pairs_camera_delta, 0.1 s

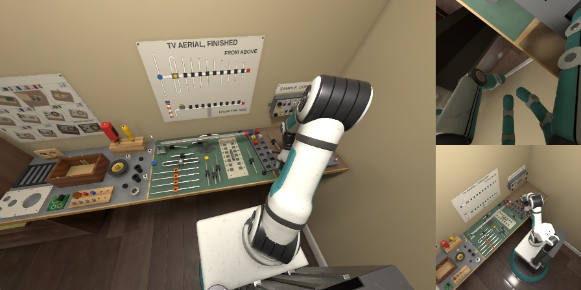R 361 161 763, 9 96 27, 98 -4 -20, 26, tips 0 -21 147, 112 -36 130, 12 17 146, -13 17 147, -113 -36 129. Base. Camera 758, 0 -64 -77

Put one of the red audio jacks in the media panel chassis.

position x=+3 y=+12 z=-10 rotation rx=-0.1 ry=+0.0 rz=+0.0 grip=+1 thumb thumb_x=+0 thumb_y=+0 thumb_z=-1 index index_x=+1 index_y=+0 index_z=-1 middle middle_x=+1 middle_y=+1 middle_z=+0 ring ring_x=+0 ring_y=+0 ring_z=+0 little little_x=+1 little_y=+0 little_z=+1 | base forward=+0 left=+0 turn_left=+0.0
